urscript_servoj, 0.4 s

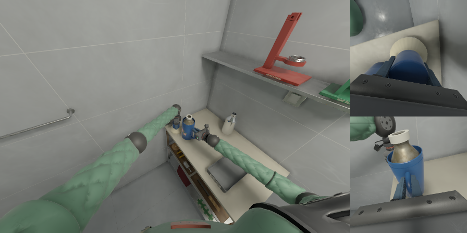R joints 2 44 -27 108 9 -20 -147, 742 -300 169, 87 34 -35, 36 -93 0, 15. L joints 55 -10 -62 34 43 -78 122, 908 -177 68, 0 0 -100, 99 -14 0, 69. Torso joints 930. Base. Camera 146 -23 915, 72 -14 -68, -19 -98 0
servoj([0.0356, 0.7725, -0.4742, 1.8852, 0.1513, -0.3499, -2.5739]) # right
rq_move(221) # right
servoj([0.9589, -0.1719, -1.0739, 0.5952, 0.7584, -1.3583, 2.1287]) # left
rq_move(95) # left
set_torso([0.930])
set_base([0.000, 0.000, 0.0000])

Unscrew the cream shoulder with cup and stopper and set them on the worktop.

servoj([0.0400, 0.7749, -0.4808, 1.8823, 0.1565, -0.3511, -2.5744]) # right
rq_move(255) # right
servoj([0.9599, -0.1779, -1.0693, 0.5777, 0.7612, -1.3487, 2.1185]) # left
rq_move(118) # left
set_base([0.000, 0.000, -0.0006])
